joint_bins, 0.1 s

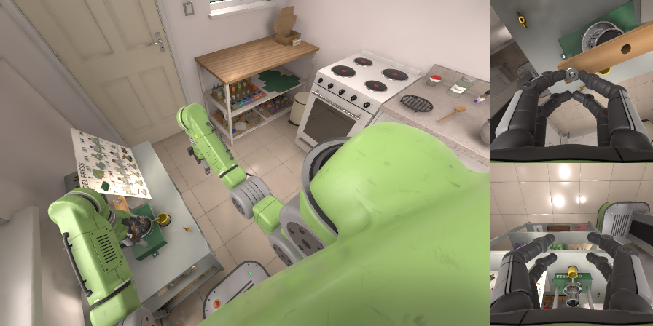R joints -1 3 60 54 111 158 -67, 545 -185 237, 0 0 -100, -100 1 0, 49, tips 18 -33 147, 18 33 147, -18 33 147, -18 -33 147. L joints -5 -26 77 63 118 151 -84, 454 166 208, 0 0 -100, 89 -45 0, 16, tips 18 17 147, 18 -15 147, -18 -6 144, -18 9 144. Torso joints 772. Base. Camera 92 -45 850, 47 -36 -81, -61 -79 0

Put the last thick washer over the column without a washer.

128 128 128 128 128 128 128 100 128 128 128 128 128 128 128 128 128 128 128 128 128 128 128 128 128 128 128 31 128 130 128 128 126 128 128 128 128 128 128 128 128 128 128 128
